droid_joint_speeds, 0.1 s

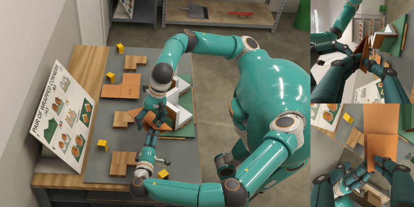R joints 134 23 -75 60 -81 92 42, 553 107 268, 19 8 -98, -89 -41 -20, 56, tips 0 -37 145, 12 36 147, -12 37 147. L joints 94 63 -78 67 4 86 77, 533 118 224, -34 -94 0, 1 0 -100, 0, tips 0 8 144, 12 -5 146, -12 -5 146. Torso joints 407. Base. Camera 687 930 1228, -13 -69 -71, -99 15 4

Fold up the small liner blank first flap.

[0.02, 0.09, 0.02, 0.11, 0.03, 0.04, 0.03, 0.67, 0.000, 0.000, 0.000, 0.000, 0.000, 0.000, 0.000, 0.000, 0.000, 0.00, 0.00, 0.00, 0.00, 0.00, 0.00, 0.00, 1.00, 0.000, 0.000, 0.000, 0.000, 0.000, 0.000, 0.000, 0.000, 0.000, 0.000, 0.000, 0.000, 0.00]
